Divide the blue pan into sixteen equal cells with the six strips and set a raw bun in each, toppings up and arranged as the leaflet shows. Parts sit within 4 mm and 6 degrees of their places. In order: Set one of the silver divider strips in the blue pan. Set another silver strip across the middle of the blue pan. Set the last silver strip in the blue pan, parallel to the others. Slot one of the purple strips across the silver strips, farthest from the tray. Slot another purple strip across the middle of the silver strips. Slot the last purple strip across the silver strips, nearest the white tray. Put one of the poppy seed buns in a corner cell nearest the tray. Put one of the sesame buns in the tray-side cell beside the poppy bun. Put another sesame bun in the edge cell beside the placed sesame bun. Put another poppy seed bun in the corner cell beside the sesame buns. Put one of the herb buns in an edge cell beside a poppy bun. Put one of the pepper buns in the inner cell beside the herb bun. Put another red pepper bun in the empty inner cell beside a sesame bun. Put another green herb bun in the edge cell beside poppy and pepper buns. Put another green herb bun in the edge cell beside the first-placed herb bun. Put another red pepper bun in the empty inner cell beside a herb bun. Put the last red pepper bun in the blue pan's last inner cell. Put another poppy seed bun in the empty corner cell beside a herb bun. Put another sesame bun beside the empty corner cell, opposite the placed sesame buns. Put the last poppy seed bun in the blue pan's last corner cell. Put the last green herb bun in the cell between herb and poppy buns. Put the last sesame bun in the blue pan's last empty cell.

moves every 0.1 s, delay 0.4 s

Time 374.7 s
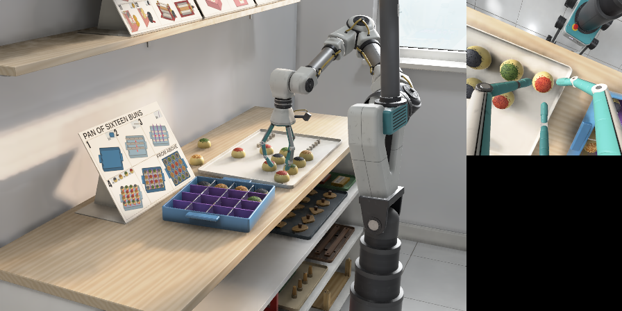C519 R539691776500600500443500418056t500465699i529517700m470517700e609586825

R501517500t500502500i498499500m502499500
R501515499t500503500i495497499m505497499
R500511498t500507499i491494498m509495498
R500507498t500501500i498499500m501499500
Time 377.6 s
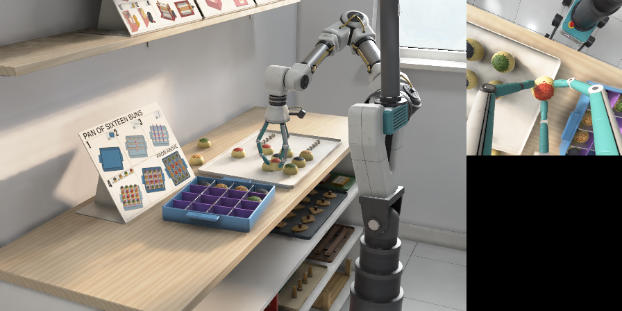C519 R532686768500600500443500418042t500472699i524514699m477513699e602581821

R457499442e447504459
R458499442e451505458
R460500445e455507457
R464499450
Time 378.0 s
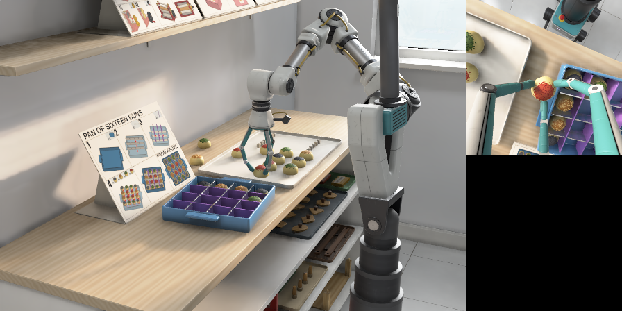C519 R518686750501600501443501418041t500473699i523514699m477513699e581578809

R472499461
R481499472
R489499485
hold
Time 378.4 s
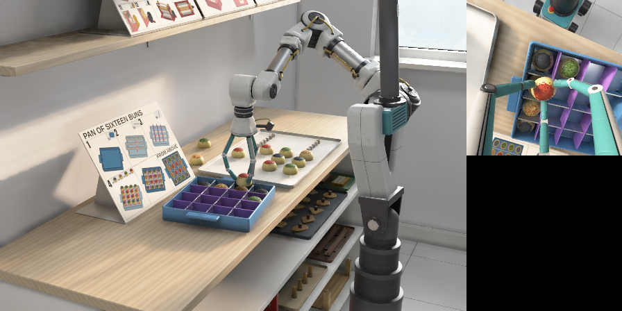C519 R506686734501600501443501418041t500473699i523513699m477513699e564578794

hold
hold
R501502498
R501505497
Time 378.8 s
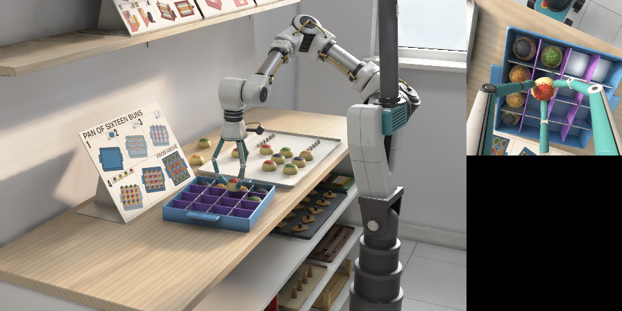C519 R498687723501600500443501418040t500473699i523513699m477513699e556581786

R502510497
R502514496
R502517497
R501516497e494506497
R501513498
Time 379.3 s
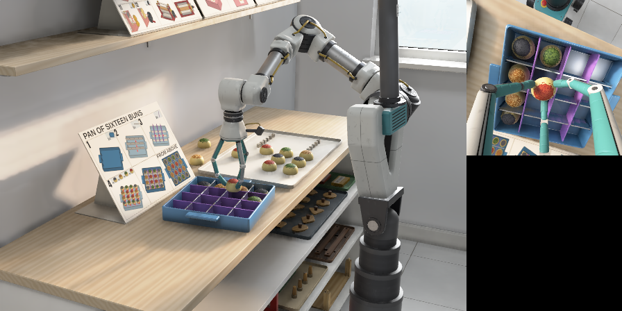C519 R498687723500600500443500418040t500473699i523513699m477513699e556581786

R501510499t500503499i494497498m506498498
R501505499t500501500i498499500m502499500
R500500499t500499500i501500500m499500500
Rt500499500i501501500m499501500
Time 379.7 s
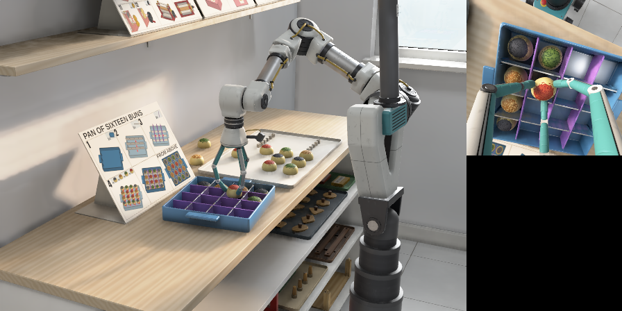C519 R498692722500600500443500418040t500473699i523513699m477513699e554583785

Rt500498500i502501500m498501500
Rt500497500i504502500m497502500
Rt500497500m497501500
Rm498501500
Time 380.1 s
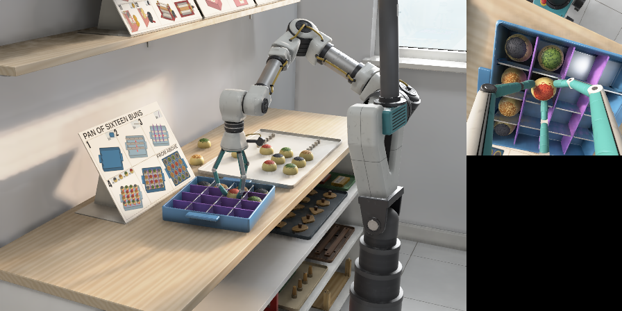C519 R498695723500600500443500418042t500473699i523514700m477514699e553584785

hold
R500496499t500496500i503502500m497502500
R501491500
R503484506
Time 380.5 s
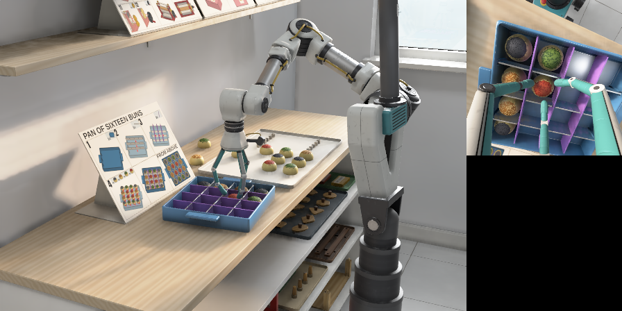C519 R498694722500600500443500418049t500469699i527515699m474515699e553584785

R507481515
R512483530e522491523
R518489544
R522496555
R524500562e540501544
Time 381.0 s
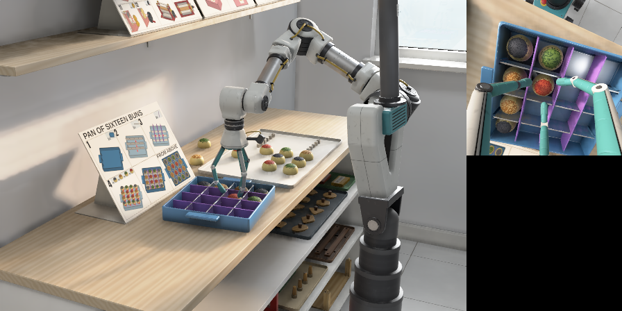C519 R498693723500600500443500418055t500466699i530517699m471517699e554583786

R525501564e542503543
R525501564e545503541
R525501564e546507540
R525502564e547510538
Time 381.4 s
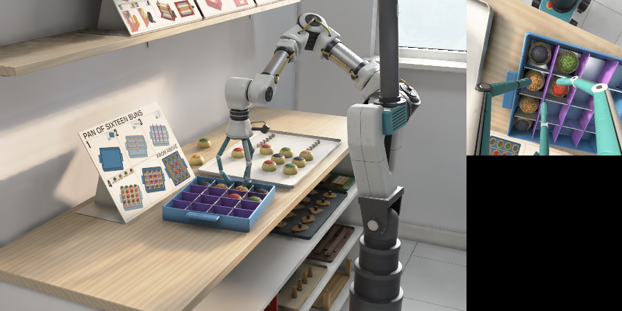C519 R503688735500600500443500418056t500465699i530517699m471517699e563580795

R525502564e548511535
R525502564e550512533
R526501564e551513530
R526502565e551514527
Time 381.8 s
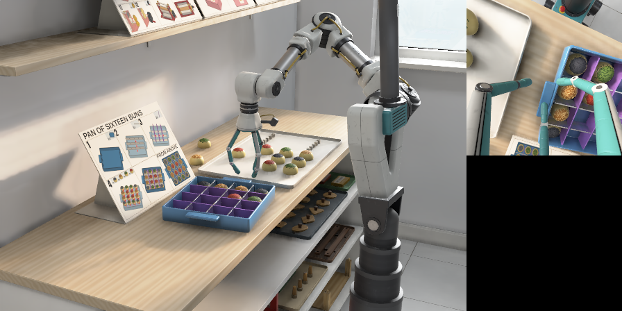C519 R511689757500600500443500418056t500465699i530517699m471517699e578581809

R524501562e548515523
R523501558e544515519
R519501548e536512514
R514500535e526510510
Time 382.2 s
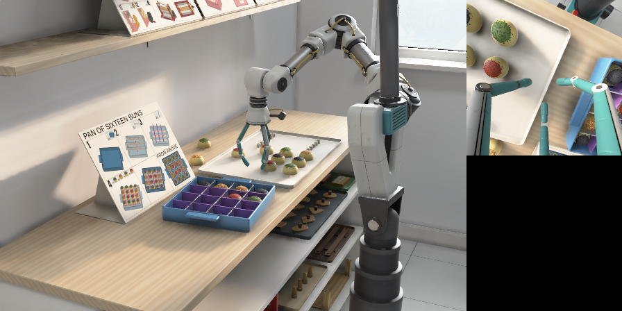C519 R518690775500600500443500418056t500465699i530517699m471517699e594585820

R509500522
hold
hold
hold
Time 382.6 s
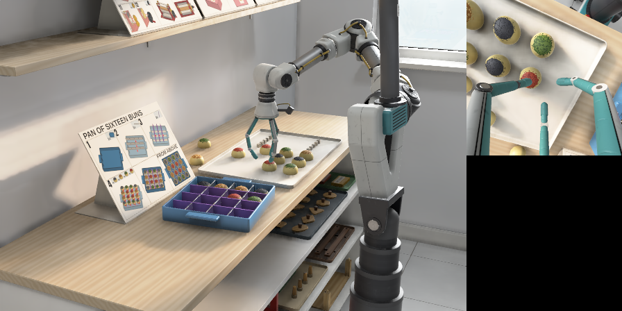C519 R527691798500600499443499418056t500465699i530517699m471517699e609589827

hold
R501502499
R501505499e501512505
R502510499e503519508
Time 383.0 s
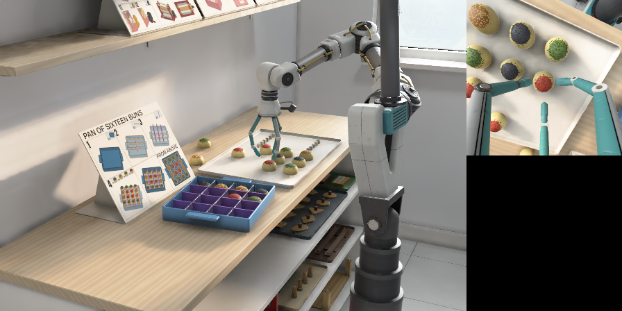C519 R529691804500600500443500418056t500465699i530517699m471517699e613591828

R502514499e502520508
R501517499
R501517499t500502500i498499500m502499500
R500514498i496498499m503498500
R500511499t500506499i491495498m509495498
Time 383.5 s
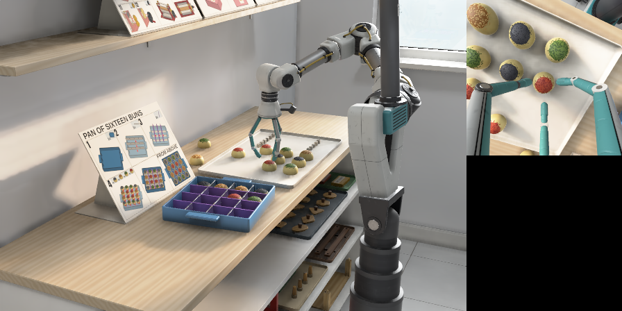C519 R529693804500600500443500418056t500465699i530517699m471517699e613593829

R500506499t500500501i499500500m500499500
Rt500504500i495497500m505497500
Rt500499501i504502502m496502502
Rt500502500i499499501m501500501
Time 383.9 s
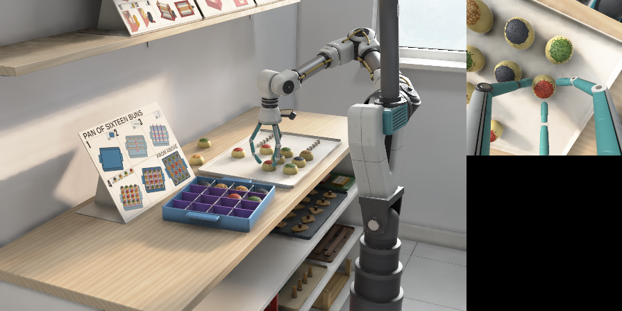C519 R530698804500600500443500418053t500467699i528516699m472516699e613597831

Rt500503499i497498499m503499499
Rt500508498i490494497m510495497
hold
Rm508495498
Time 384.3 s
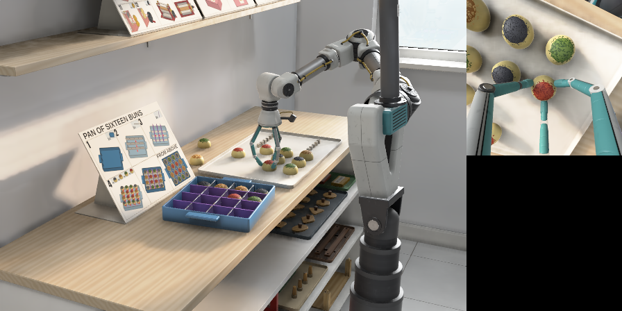C519 R530700804500600500443500418045t500469699i524514699m476514699e612598831

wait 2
R500493498
R500485498
R499472497
R498463494
R492463485e495482492
R484471473e481481489
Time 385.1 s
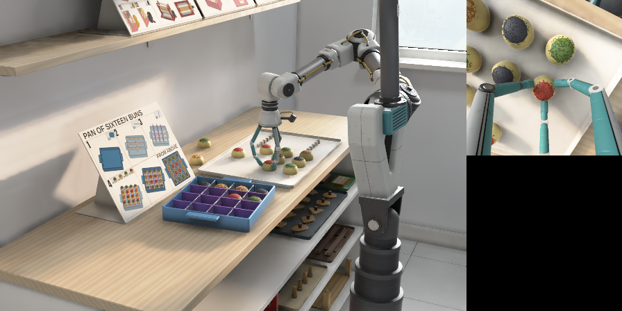C519 R530700804500600500443500418043t500471699i524513699m477514699e612598831

R475482458e467482486
R468491448e455486483
R465497442e448488479
R463499440e446490476
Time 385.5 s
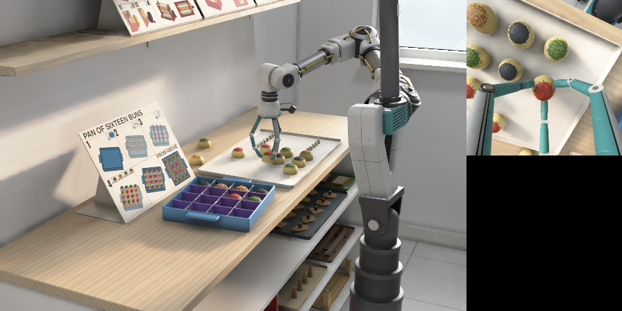C519 R529690803500600500443500418042t500472699i523513699m477514699e613594830

R463499439e446492473
R463499438e447495471
R464499438e448497468
R463499439i493497498m507495498e450499466
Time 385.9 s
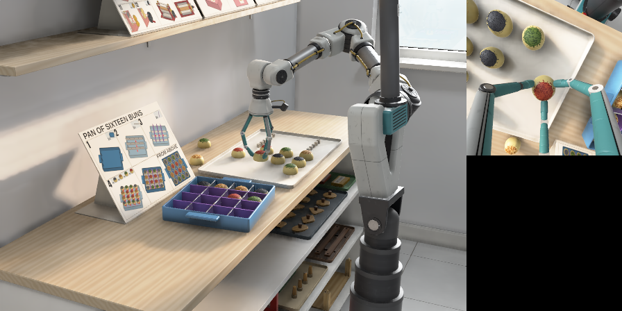C519 R521686791500600500443500418042t500472699i523513699m477513699e600588824

R463499439e451500463
R463499439e452503461
R463499439e454505459
R464499439e456507457
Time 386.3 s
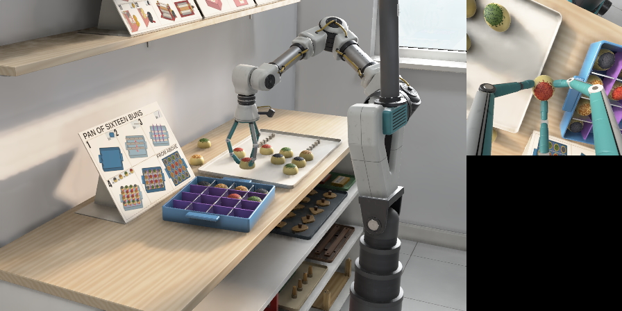C519 R507686769501600501443501418041t500472699i523513699m477513699e581585814

R466499442e461508458
R469499448e466509461
R476499459e475507469
R484499472
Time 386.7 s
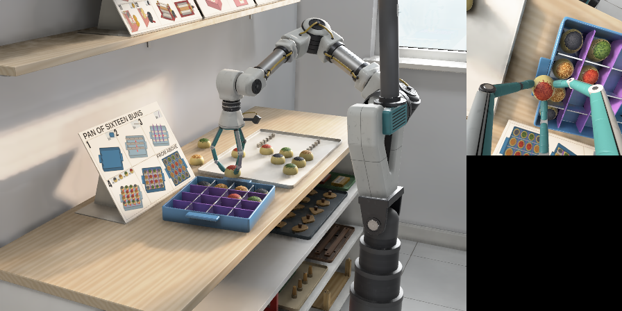C519 R495686750501600501443501418041t500472699i522513698m477513699e565585801

R492499484
Ri494498499
R499499497
R500499499500500501500
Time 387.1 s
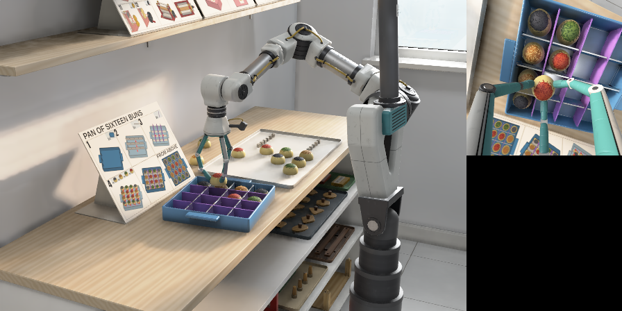C519 R484686733501600500443501418041t500472699i522513698m477513699e553588787

R500499499
Ri495496499m508495498
R500501498
R499505498
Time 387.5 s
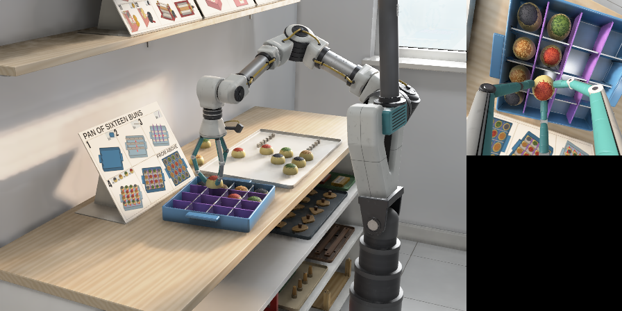C519 R482686729500600500443500418041t500472699i522513699m477513699e550588784

R498511498
R497516498
R498518498
R499517498
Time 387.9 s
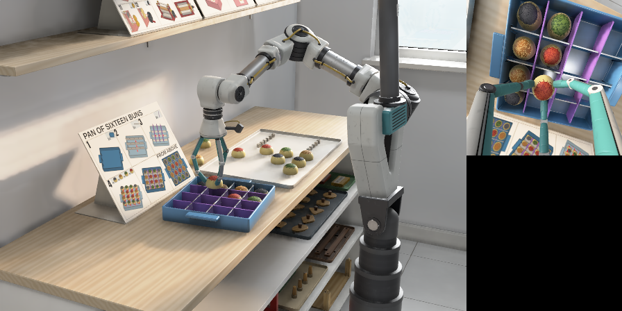C519 R482686729500600500443500418040t500472699i522513699m477513699e551588785

R500512499t500503499i497499499m503498499
Rt500499500i500501500m500500501
Ri501500500m499501500
Rt500498500i502500500m499501500
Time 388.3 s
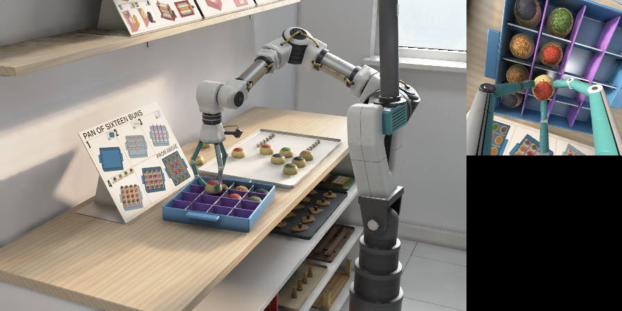C519 R481691729500600500443500418040t500472699i522513699m477513699e549591784

Rt500496500i505502500m495503499
Ri505503500m495503500
Rt500498501
Rm496502501
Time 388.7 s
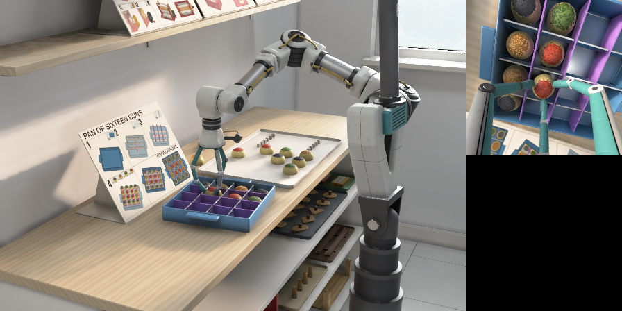C519 R481694729500600500443500418041t500472698i522514699m477513699e548592784

hold
hold
Rm497501501
hold
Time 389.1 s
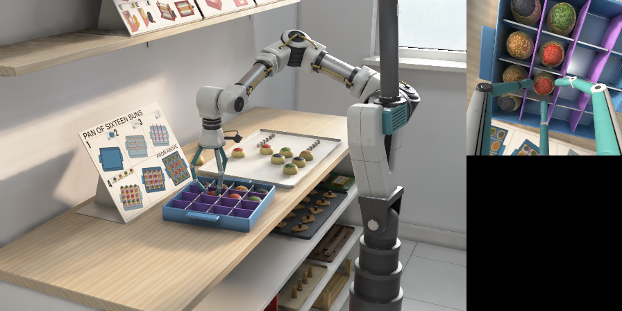C519 R481694729500600500443500418051t500468699i528516699m473515699e548592784

R501501499
Rm498501501
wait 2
R501495500t500499499i501501500m497502501
R503488502t500499499m496502501e504493501
R511483510500499499500t500499500e512488510
R521481519500498500500t500499501m501500500
R534486532500496500500t500499501
R544494542500495500500i501500500e539489544
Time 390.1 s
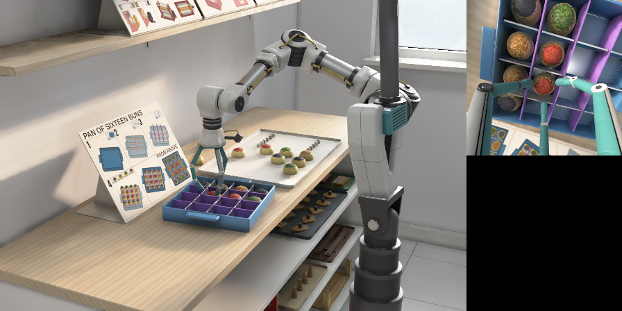C519 R481694729499600500443500418052t500468699i528516699m472516699e548592785

R550499549500494499500e544493548
R553501551500494499500e549494548
R553501551500494499500e552498547
R553501551501494499500e555500545
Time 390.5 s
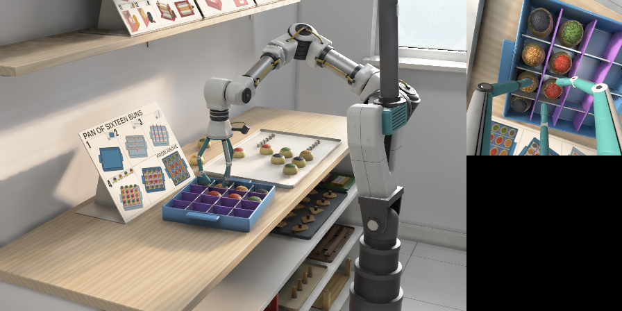C519 R488689736499600500445500416056t500466700i529517699m470518700e554588790

R553502550501494499500e558503543
R553501550501494499500e561505540
R553502550500494499500e565508538
R553502551500494499500e568511535
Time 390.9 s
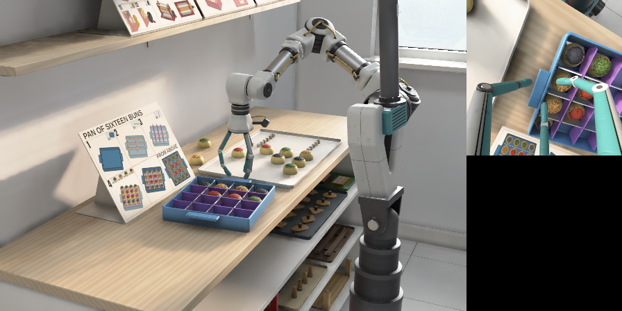C519 R505689753499600500451499413056t500466700i530517699m470518700e570585806

R553502551500494499500e571513531
R553502550501494499500
R550501548501494499500
R546501544501495499500
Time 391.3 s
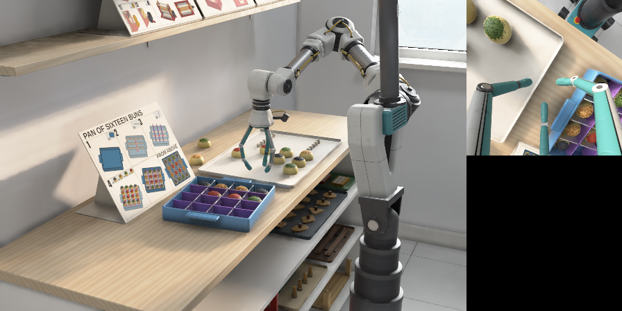C519 R522690770500600500457500410056t500466700i530517699m470518700e590586819

R536500534501496499500
R526500523
R514500512
hold
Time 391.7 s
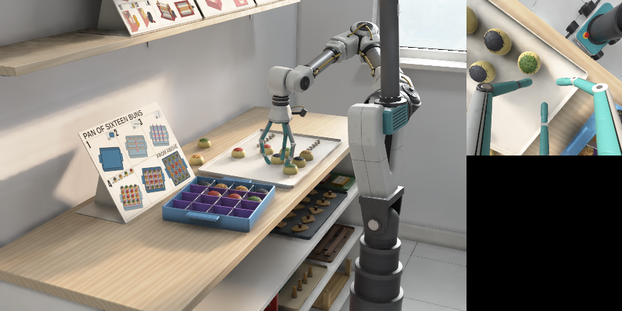C519 R539691787500600500464500407056t500466700i530517699m470518700e613591829

hold
R500499498500500500500
hold
hold
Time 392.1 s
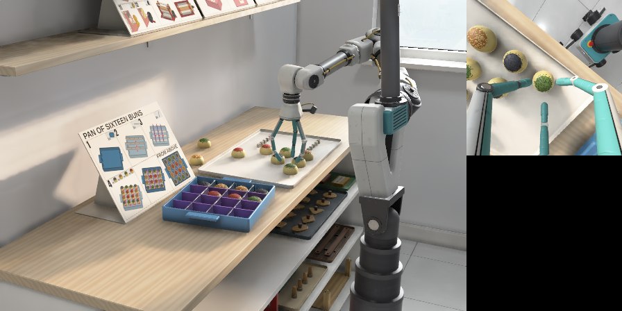C519 R547691794500600500466500406056t500466700i530517699m470518700e628597832

R500503499e504501501
R501509499e502503501
R501515499e499507502
R501519499t500502500i498499501m502498500e500515505
R500519499t500504499i496498500m505497499
R500517499t500508498i491495498m510494497
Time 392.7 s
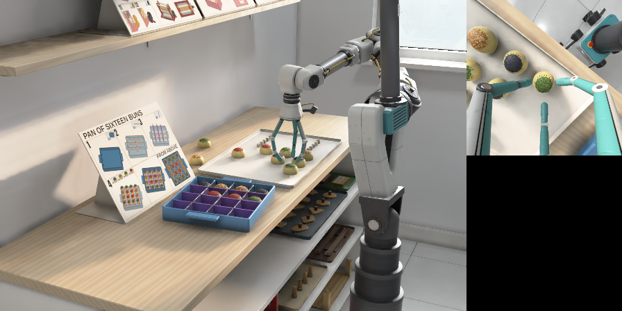C519 R548692795500600500466500406056t500466700i530517699m470518700e628597832

R500511499t500501500i499500500m501500500
Rt500498501m497502501
Rt500496501i504502501
Rt500499500i499499500m502499500
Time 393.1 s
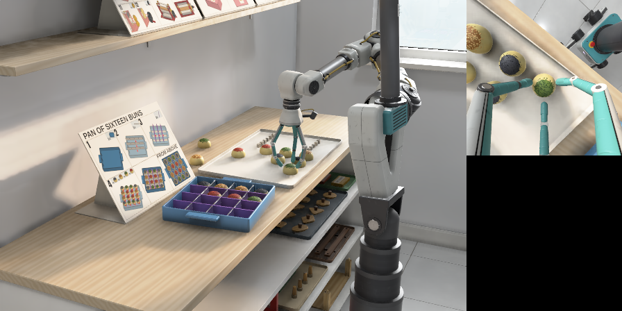C519 R548697795501600500466500406052t500468699i528516700m472516700e627600833

Ri496498500m504497500
Ri496498500
Ri496498500m504497500
Rt500503500i496498499m504498499
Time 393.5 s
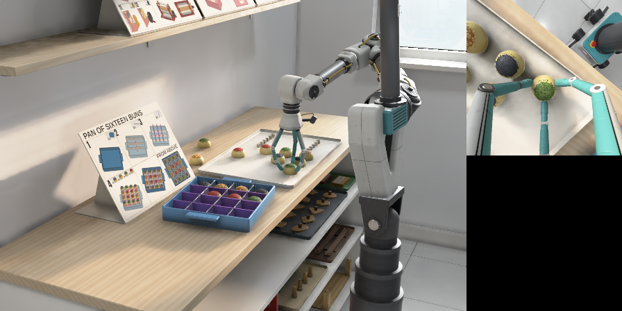C519 R548700795500600500466500406049t500469699i526515699m473516700e627602833

Rt500507498i491495497m509495497
hold
Rt500507499i491495498m510495498
Rm509495498
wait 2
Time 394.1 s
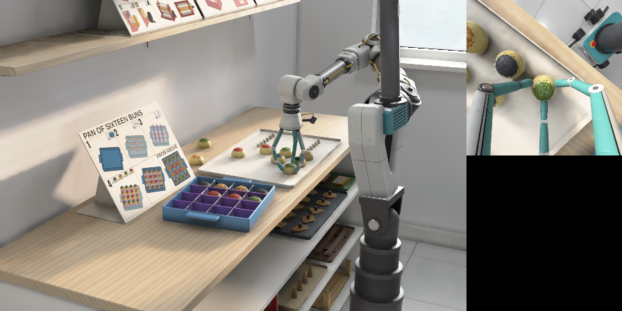C519 R548700795500600500466500406045t500469699i524514699m476513700e627602833

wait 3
R500498499
hold
hold
R500492498
R500484498i491497498m510496498
R499471497
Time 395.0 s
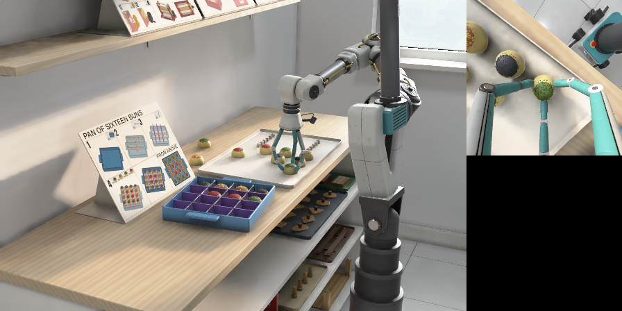C519 R548700795500600500466500406042t500471699i523513699m477513699e627602833

R496463495500499500500
R486463488
R475471480500497500500e473478491
R462483470500496500500e453477488
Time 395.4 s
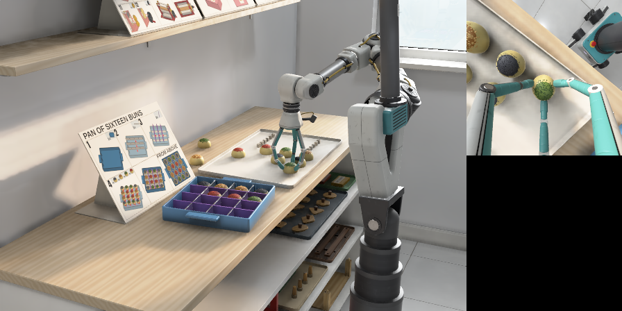C519 R548699795500600500466500406042t500471699i523513699m477513699e627601833

R452491462500495500500e440480485
R447497457500495500500e433485482
R444498456500495500500e431489478
R444499455500495500500e433492475
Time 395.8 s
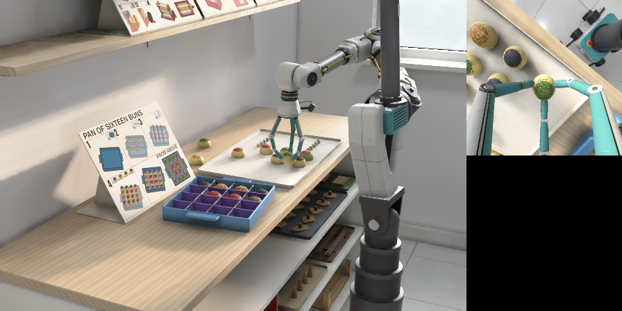C519 R544688792500600500467500405041t500471699i523513699m478513700e624596831

R444499455500495501500e437495473
R444499455500495501500e439498470
R444499456500495501500e442502469
R444499456499494501500e444504466
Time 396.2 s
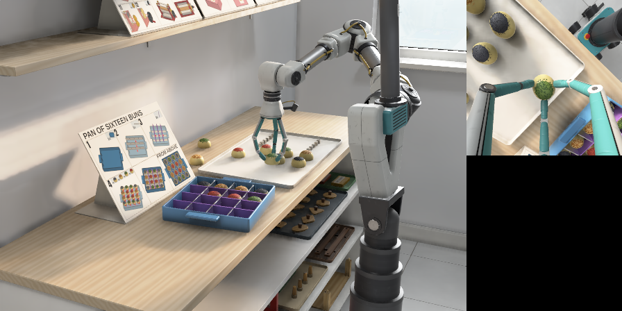C519 R530686782501600500472500404040t500472699i522513699m478513700e603589825

R444499456499494501500
R443499456500494501500
R444498455500495501500
R444499455500495501500e451513455
